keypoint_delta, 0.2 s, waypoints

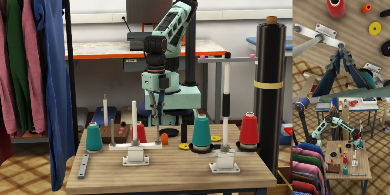R 32 491 1504, 1 100 0, 75 -1 66, 9. Base. Camera 656, -1 26 97, 100 2 0

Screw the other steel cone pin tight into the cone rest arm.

R502500499484500511516500493 B500500500
